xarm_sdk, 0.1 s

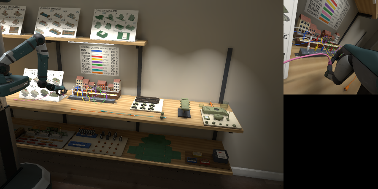R 325 368 100, 9 39 -92, 76 57 32, 1, tips 18 36 106, 18 58 107, 6 45 62. Base. Camera 1280 -1374 822, -12 93 -35, 99 15 4
arm.set_servo_cartesian([324.5, 368.3, 100.4, 160.9, -14.2, 131.8])
arm.set_gripper_position(13)
arm.move_thumb(17.7, 35.5, 106.1)
arm.move_index(18.4, 58.5, 107.1)
arm.move_middle(6.3, 45.5, 62.3)
base.move(0.0, 0.0, 0.0)

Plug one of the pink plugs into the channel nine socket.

arm.set_servo_cartesian([325.3, 370.9, 109.1, 164.6, -26.5, 121.5])
arm.set_gripper_position(0)
arm.move_thumb(18.8, 43.7, 102.0)
arm.move_index(19.8, 50.7, 103.1)
arm.move_middle(6.3, 45.5, 62.7)
base.move(0.1, 0.0, 0.0)
